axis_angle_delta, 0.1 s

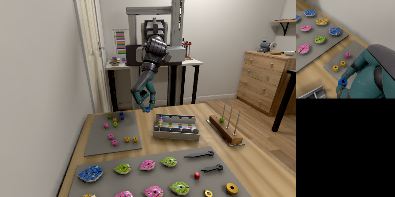R 732 -32 110, 26 29 -92, 49 -86 -13, 0, tips 16 36 121, 16 64 122, 7 32 71, -8 28 65, -17 31 57. Camera 1247 -14 372, -92 -3 -40, -2 100 -2

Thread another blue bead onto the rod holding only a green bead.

position: -0.7 5.2 1.1; rotation: -0.07 0.16 -0.98 3.8; thumb: 0.1 0.9 -0.3; index: 0.1 -0.8 -0.2; middle: 0.0 0.0 0.0; ring: 0.0 0.0 -0.1; little: 0.0 0.0 0.1
